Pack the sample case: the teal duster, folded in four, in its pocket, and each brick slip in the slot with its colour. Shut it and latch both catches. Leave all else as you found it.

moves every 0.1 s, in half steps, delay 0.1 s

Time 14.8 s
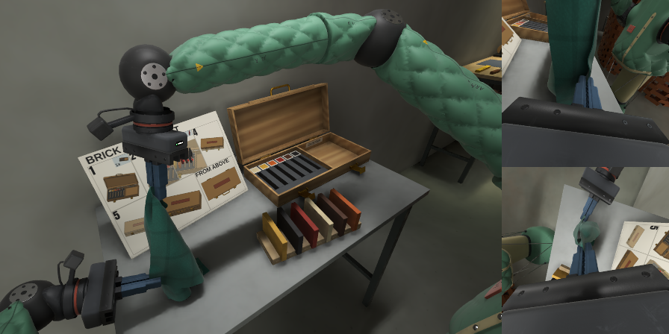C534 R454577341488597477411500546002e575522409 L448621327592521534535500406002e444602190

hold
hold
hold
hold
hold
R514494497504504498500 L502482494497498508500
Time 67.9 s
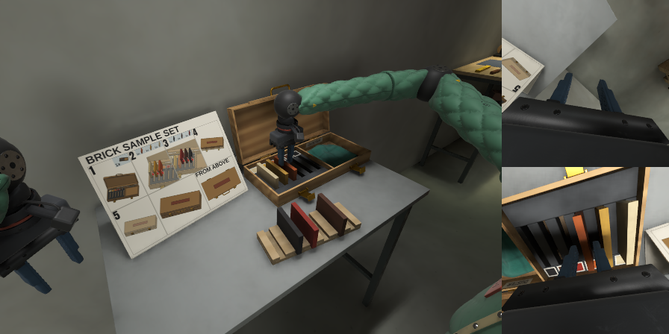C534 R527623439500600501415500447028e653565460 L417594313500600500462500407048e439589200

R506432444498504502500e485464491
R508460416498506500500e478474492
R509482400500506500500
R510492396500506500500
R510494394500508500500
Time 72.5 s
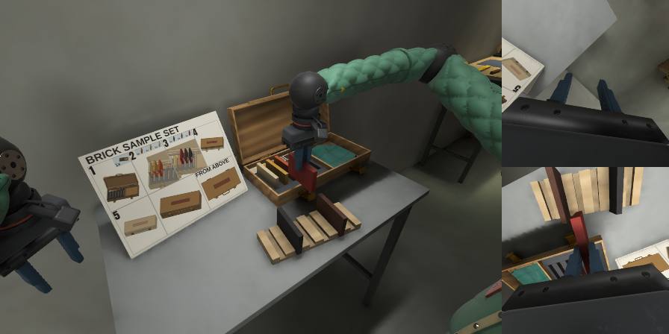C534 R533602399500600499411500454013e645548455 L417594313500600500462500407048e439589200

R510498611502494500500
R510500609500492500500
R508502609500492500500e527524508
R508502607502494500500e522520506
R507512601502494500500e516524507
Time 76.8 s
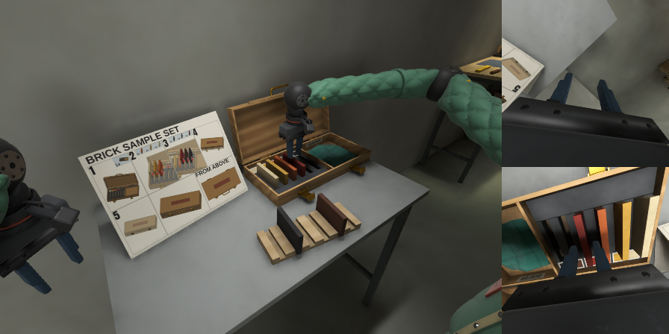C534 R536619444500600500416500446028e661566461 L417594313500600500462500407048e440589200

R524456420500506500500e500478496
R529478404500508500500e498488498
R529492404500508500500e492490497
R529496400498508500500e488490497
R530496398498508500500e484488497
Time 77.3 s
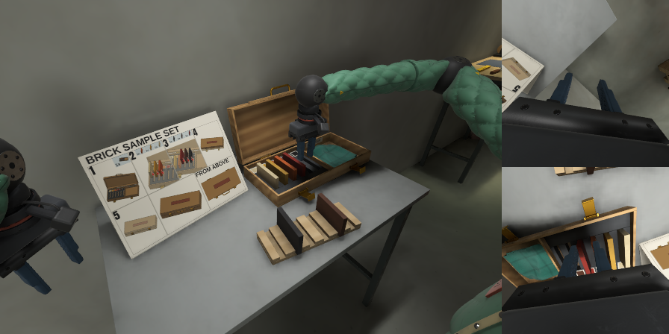C534 R542611422500600501413500451028e663559459 L417594313500600500462500407048e439589200

R530496398498508500500e478486496
R532498398500506500500e478488498
R531496400500506500500e472486496
R529498402498508500500e468486496
R527506402498508500500e464486497
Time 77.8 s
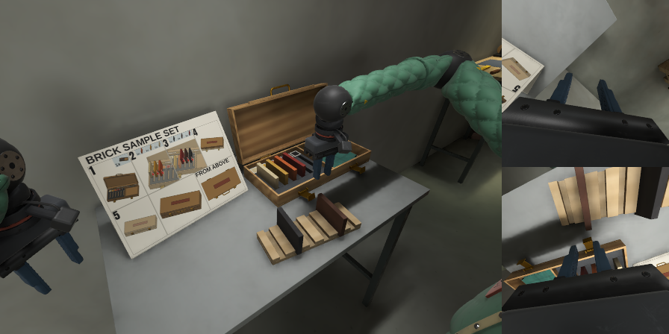C534 R549611396500600501410500457028e660554458 L417594313500600500462500407048e439589200

R524518416498506500500e464494499
R518534445
R510536477
R504522494
hold
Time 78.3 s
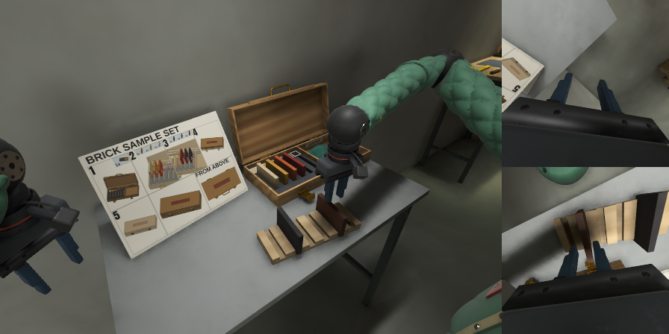C534 R554618381500600500408500460028e653553457 L416594313500600500462500407048e439589200

R502498500
hold
R502502500
R502514500500502500500
R502528500
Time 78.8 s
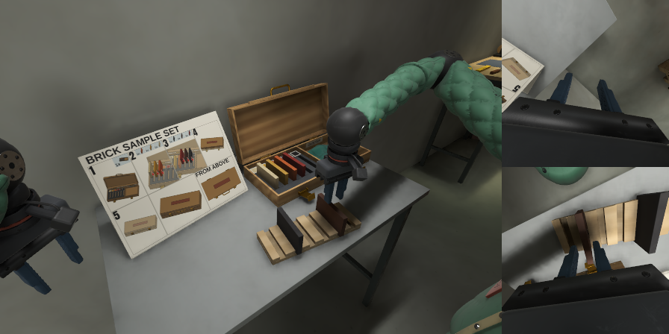C534 R553619381500600500408500460028e653555458 L417594313500600500462500407048e439589200

R502538500
R502538500e490520505
R502534500502500502500
R502526500
R504514498
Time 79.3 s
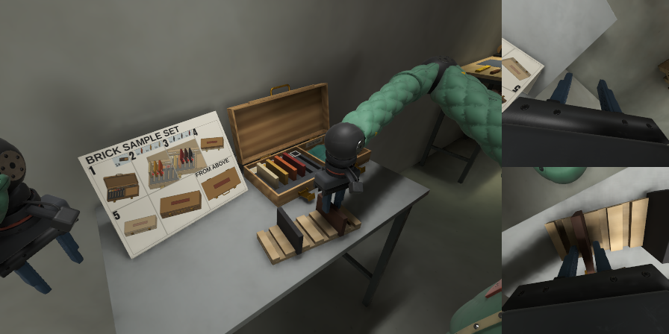C534 R553628381500600500408500461028e651558459 L416594313500600500462500407048e439589200

hold
hold
R502496500500500500471
hold
hold
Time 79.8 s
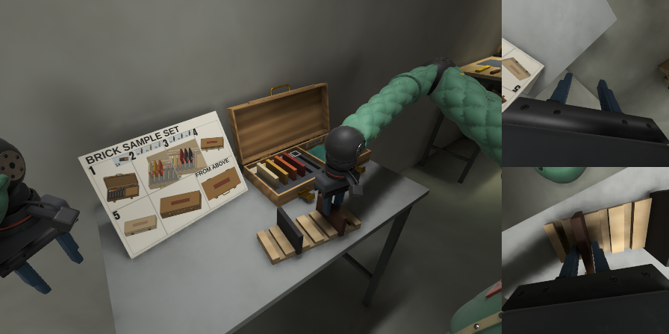C534 R553629381500600501408500461015e651559459 L417594313500600500462500407048e439589200

hold
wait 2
R502480500
R502456500
R502426498e505468492
R502404500e509456489
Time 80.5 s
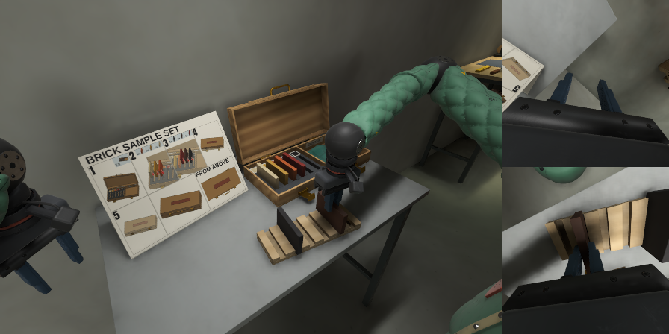C534 R553626381500600501408500461013e652558459 L416594313500600500462500407048e439589200

R501396512e517458489
R500404530500498500500e523470492
R495432562500496500500e530494498
R491464590500494500500e534516504
R488490603498492500500e533528508
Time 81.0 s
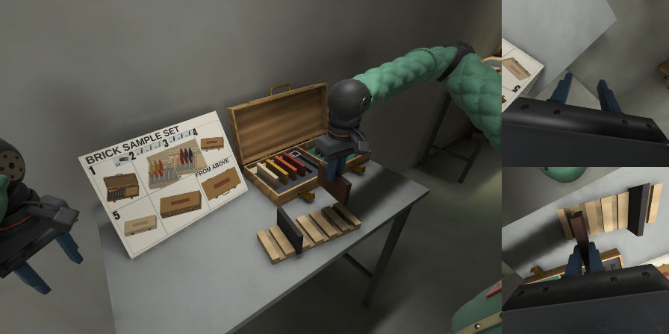C534 R552603387500600501409500460013e658548456 L417594313500600500462500407048e439589200

R488496605500492500500e527528508
R490500604502494500500e522528508
R490500608502494500500e518524505
R488500605502492500500
R488500605502492500500
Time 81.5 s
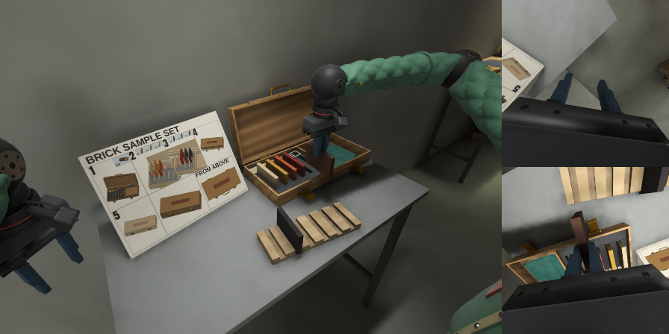C534 R549602415500600500411500454013e668555458 L417594313500600500462500407048e439589200

R488500607500492500500
R488502603500492500500e498520506
R491514598502494502500e494520506
R492530586502494502500e492522505
R496554556
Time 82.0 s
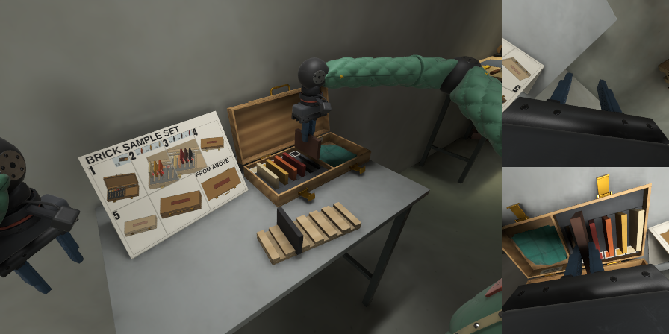C534 R545605445500600499415500447013e671561459 L416594313500600500462500407048e440589200

R498570524502498500500
R502570506
R500556500
R502530498
hold
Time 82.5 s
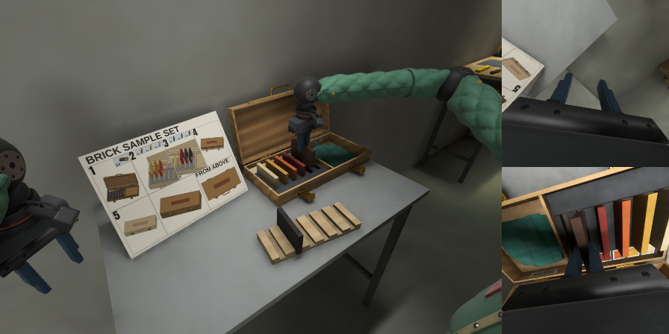C534 R544620451500600500416500446013e671568460 L416594313500600500462500407048e440589200

R502496498
hold
hold
R502502500
R502506500
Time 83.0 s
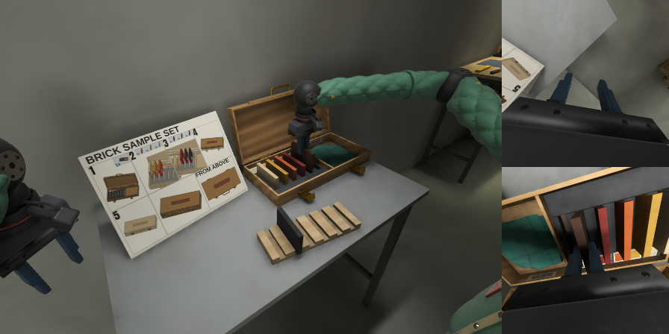C534 R544622450500600500416500446013e671569461 L417594313500600500462500407048e440589200

R502508498
R502508498e490500501
R502508498
R502506500
R502496500
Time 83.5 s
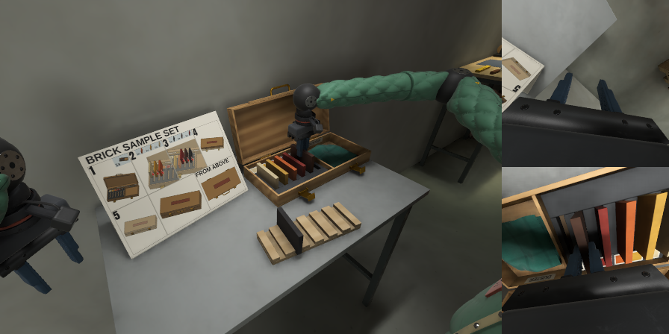C534 R544624450500600500416500446013e670569461 L417594313500600500462500407048e440589200

hold
hold
R504496498
hold
hold
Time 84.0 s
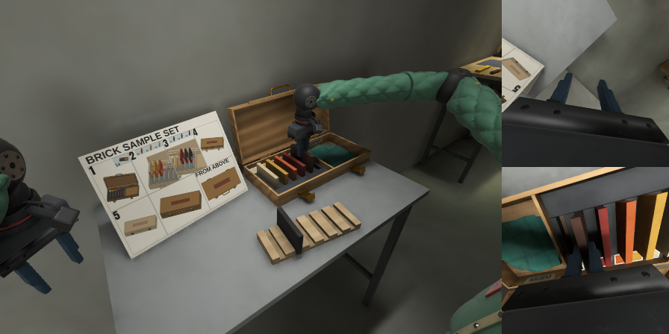C534 R544624450500600500416500446013e670569461 L417594313500600500462500407048e440589200

R502494500498500500500
R502488500
R502484500498500502500
R504486500
hold
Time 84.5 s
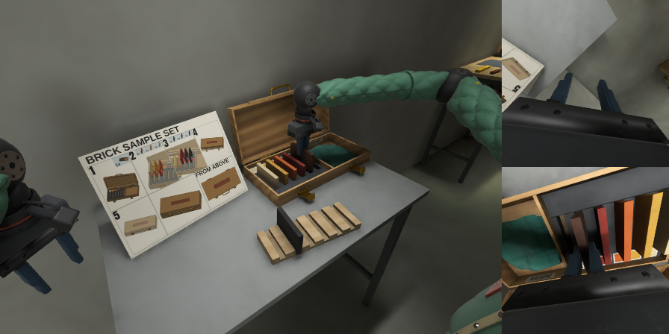C534 R544622450499600499416499446013e671568461 L417594313500600500462500407048e440589200

hold
hold
R502500498
R502504498
R502506500502502500500
R504508500
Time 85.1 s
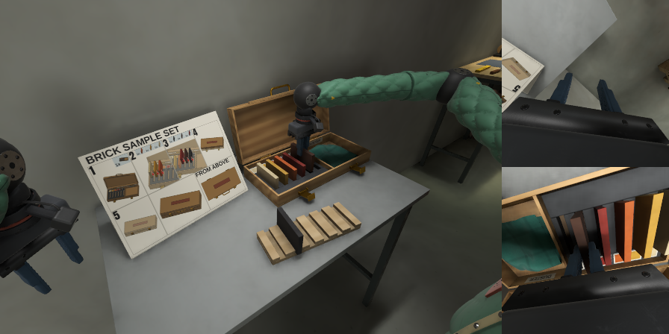C534 R544623450499600499416499446013e671569461 L416594313500600500462500407048e440589200

R504508500
R504508500
R502508500500500498500
R502508500
R502508498
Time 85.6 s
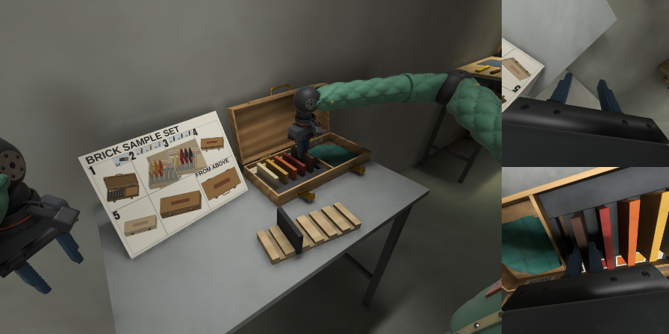C534 R544627451500600500415500447013e671570461 L417594313500600500462500407048e440589200

R502508498
R502508500
R502506500
R502506500
R502504498
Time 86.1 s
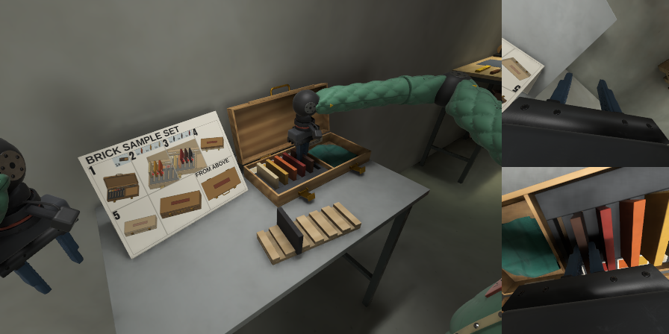C534 R544630451500600500415500447013e670571461 L417594313500600500462500407048e440589200

hold
R504498500
hold
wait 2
R502496500500500500510
hold
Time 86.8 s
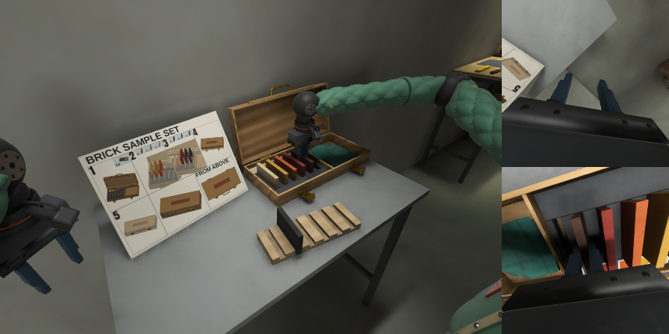C534 R544631450500600500415500447013e670572461 L417594313500600500462500407048e440589200

hold
hold
R502492498
R502470498
R502444496500500502505e490478497
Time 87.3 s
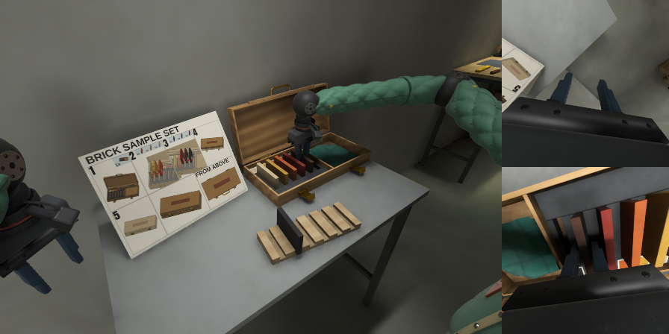C534 R544629450500600500415500447023e670572461 L417594313500600500462500407048e440589200

R499418488e486464495
R494414468500502500500e478460494
R485436435500504500500
R477466408500504500500
R474486396500506500500
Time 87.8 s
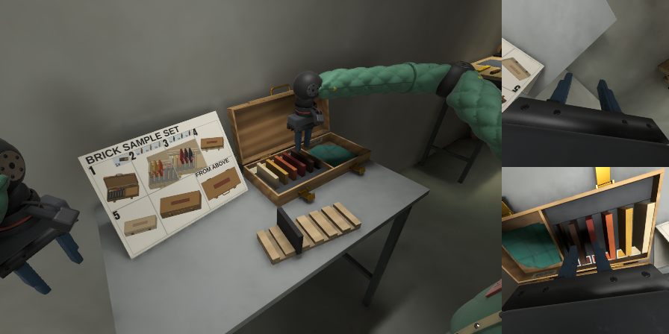C534 R541612438500600500414500448028e665562460 L416594313500600500462500407048e440589200

R474494392500506500500e436482497
R474496392498506500500e434484497
R474496394498506500500e430484495
R472496390498506500500e424482492
R472496390500506500500
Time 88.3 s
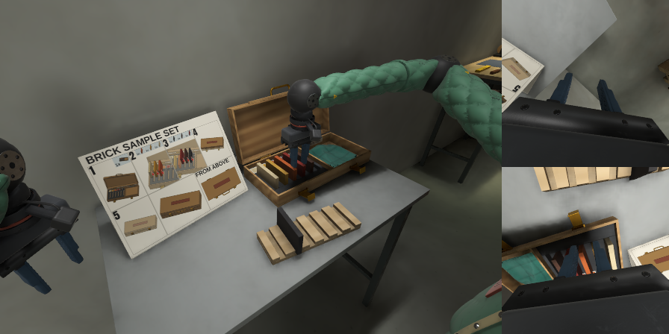C534 R534611413500600500412500453028e653558459 L417594313500600500462500407048e439589200

R474496392498506502500
R474496392498506502500
R474496394e413482480
R474498394500504500500e410478475
R474504396498506500500e410484473
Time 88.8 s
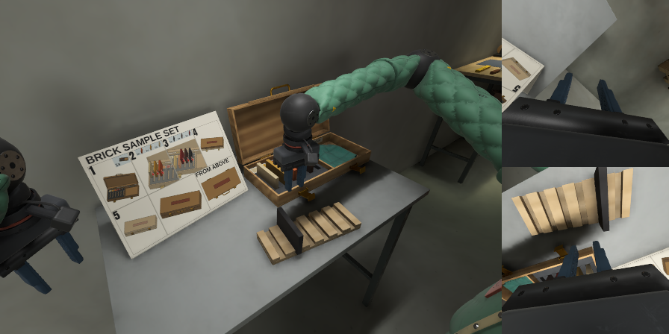C534 R526611384500600500410500457028e633552455 L417594313500600500462500407048e439589200

R479516406498506500500
R486532439
R496538474
R502524494
hold
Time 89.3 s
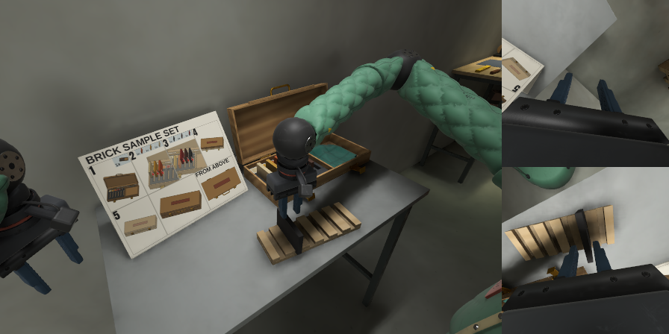C534 R522618367501600500408500460028e617550450 L416594313500600500462500407048e439589200

hold
hold
R500510498500502502500
R500524498
R502536500
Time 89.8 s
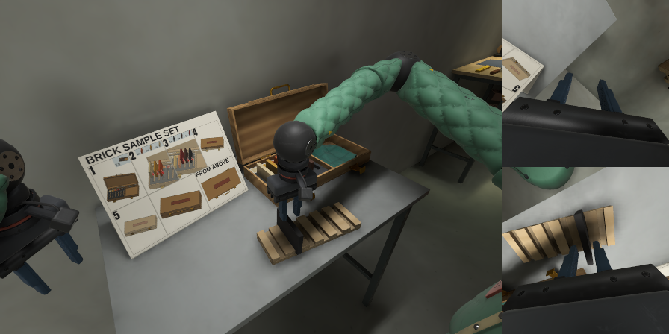C534 R522620367500600499408499461028e616552450 L416594313500600500462500407048e439589200

R502540500
R504536500
R504528500502500500500e486516499
R504514498e490506499
hold
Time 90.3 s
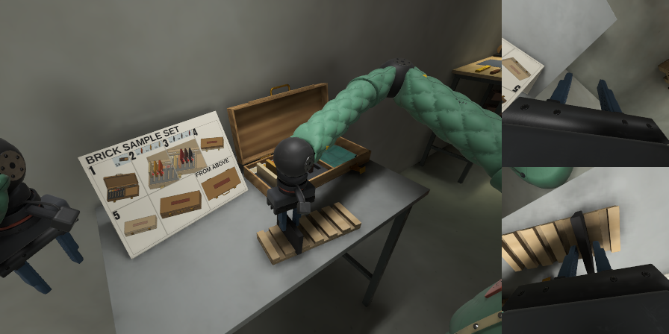C534 R522629367500600500408500461028e615557451 L417594313500600500462500407048e439589200

R502498500
R502498500500500500471
R502498500
hold
hold
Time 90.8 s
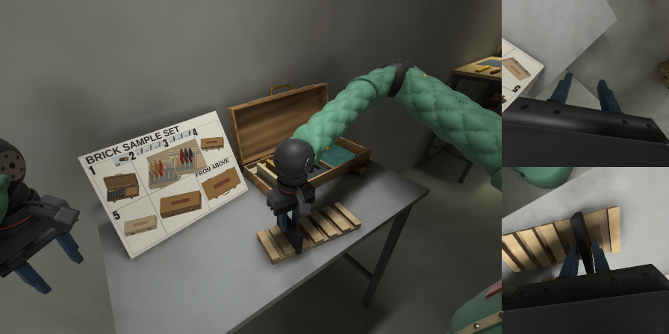C534 R522629367500600500408500461015e614556451 L416594313500600500462500407048e439588200

hold
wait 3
R502478500
R502454500
R502424498
R504404500e511460491
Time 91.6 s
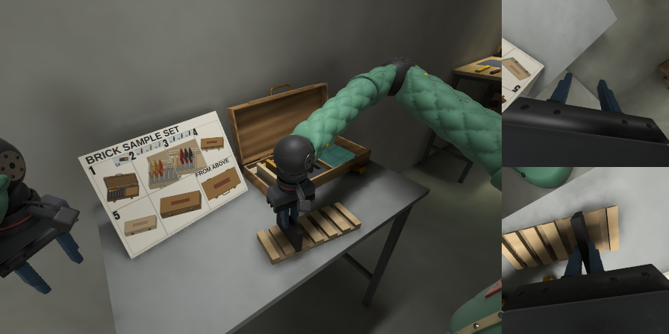C534 R521625367500600500408500461013e615555451 L416594313500600500462500407048e439588200

R509396513e521458491
R514402531500498500500e534466498
R524436560500496500500e551492512
R532468587500496500500e569514523
R537488601500496500500e576528528
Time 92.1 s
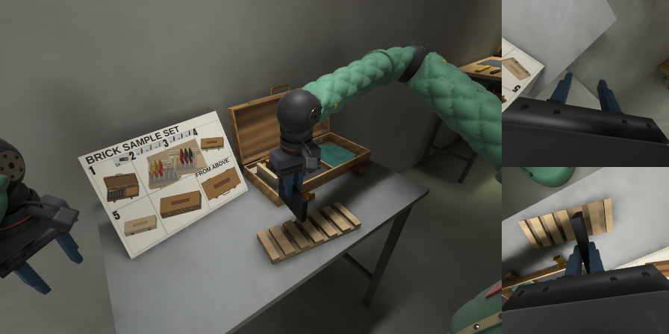C534 R524603374500600500409500460013e625545450 L417594313500600500462500407048e439589200

R541496603500494500500e576530526
R539498599500494500500e573530521
R539498599500494500500e569530517
R539498603500494500500e569530515
R539500603500494500500e565530513
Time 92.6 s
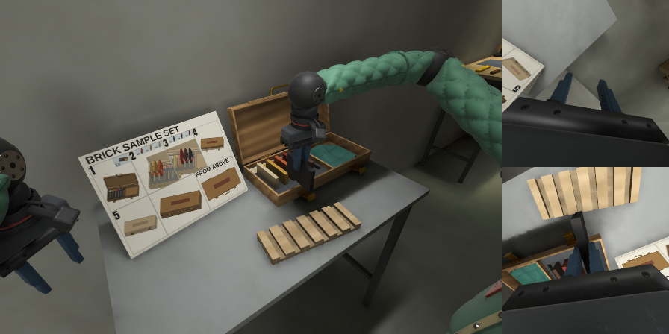C534 R533602400500600499411499455013e647552457 L417594313500600500462500407048e439589200

R541500603e560526508
R539500599502496500500
R539498599502494500500
R539498601500494500500
R539498601500494500500e544520501
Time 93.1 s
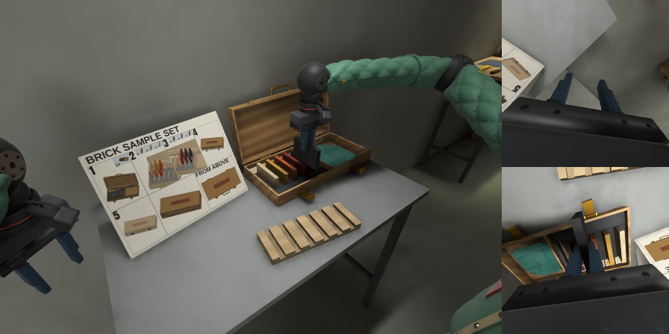C534 R544603430500600499413499450013e668560459 L417594313500600500462500407048e440589200

R539500599500494500500
R537510593502496500500
R532528583502496500500
R520554554
R510572525e502532506
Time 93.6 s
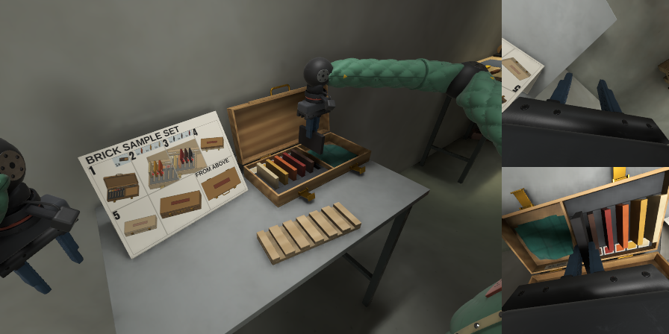C534 R552606453500600499415499447013e678565459 L417594313500600500462500407048e440589200

R504570506e494526506
R502554500e492524505
R502530498e492514503
R504508498e488510503
Re488506503
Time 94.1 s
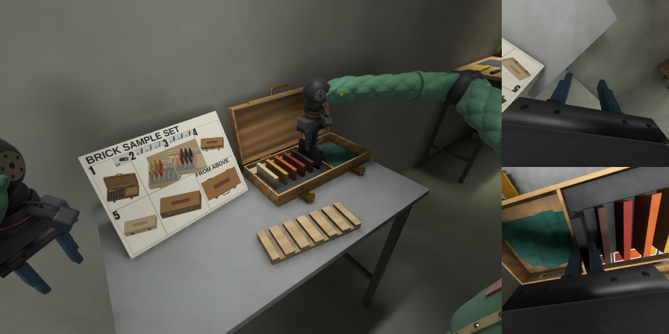C534 R553622456500600500416500446013e680571460 L417594313500600500462500407048e440589200

hold
R502498500
R502502500
R502506500
R502508498
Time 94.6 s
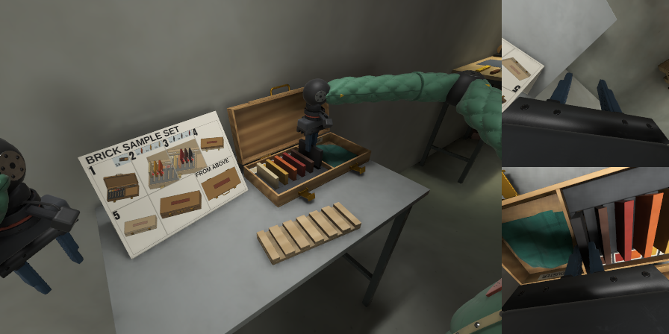C534 R553623456500600500416500446013e680571460 L417594313500600500462500407048e440588200

R502508498
R502506498
R502508500
R502508500500498500500
R502508500
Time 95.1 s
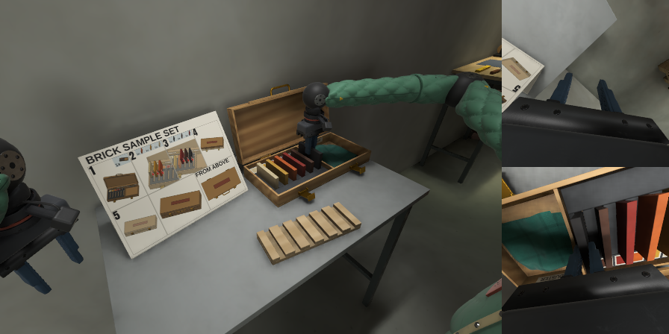C534 R553626456500600500416500446013e679573460 L417594313500600500462500407048e440588200

R502508498
R504508498
R504508500
R504508500
R502508500
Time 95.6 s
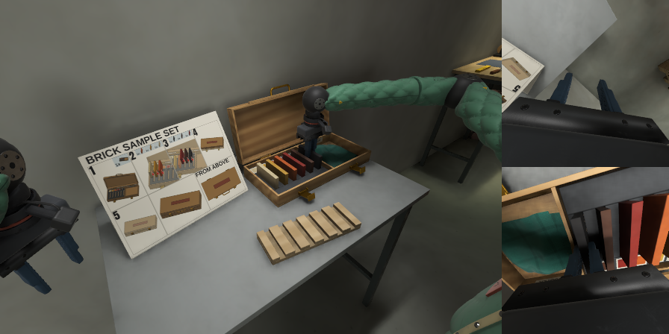C534 R553629456500600500416500446013e680574460 L417594313500600500462500407048e440588200

R502504498
hold
hold
R502498500500500500510
hold
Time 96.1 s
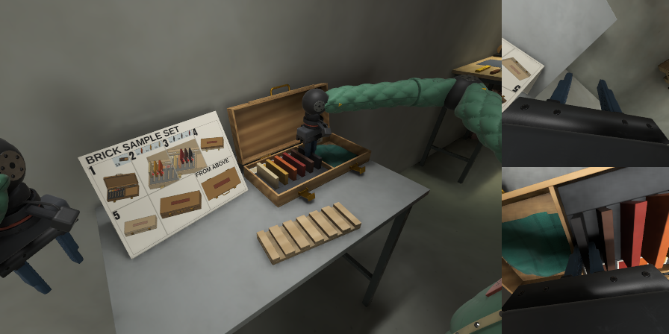C534 R553630456500600500416500446013e679575460 L416594313500600500462500407048e440588200

hold
hold
hold
R504480500e490488499
R504456498500500500510
R502426500500504500500 L518494501500504500500
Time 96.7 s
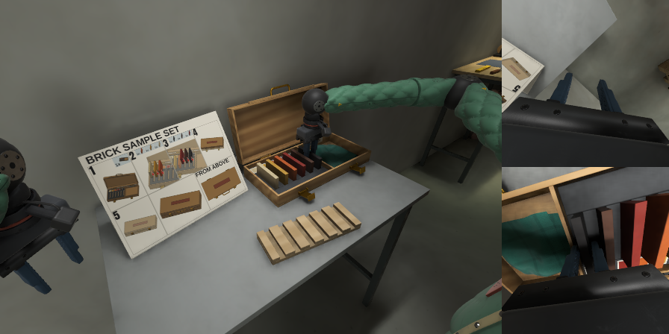C534 R553629456500600500416500446023e679573460 L417594313500600500462500407048e440589200

R500406502500506502500 L540492505500512500500
R495406508502516504500 L554492506500516500500
R493426512502528506500e488472497 L552492506500516500500
R491440515501534508500e490476497 L548492507500514500500
R491452517501534510500e492484497 L542494507500512500500
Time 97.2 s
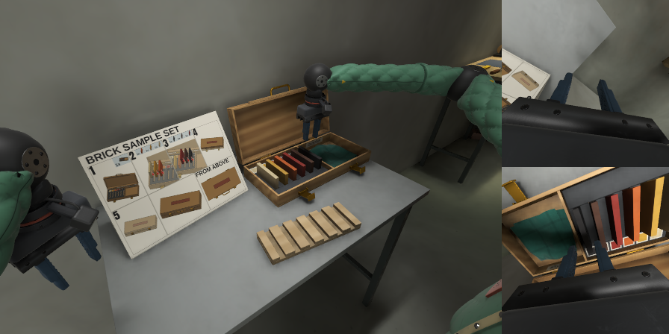C534 R552609457497600501410498456033e679566459 L425593314500600500453500412048e439589200

R491458517501536510500 L540494505500512500500
R491460515503536508500 L538492505500510500500
R491458515503536508500 L538492505500510500500
R491458515501536510500 L538494505500512500500
R493460518501536510500 L538494505500512500500
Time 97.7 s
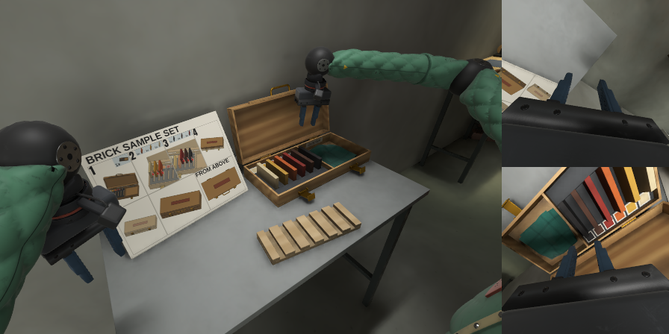C534 R548598462490599505401491487033e679561458 L435592316500600500445500417048e439589201

R493458518503536510500 L540494505500512500500
R491458517503536508500e486478497 L538494505500510500500
R491458517501536508500 L538494505500510500500
R491458517501536510500 L538492503500512500500
R493458518503536510500 L540494505500512500500
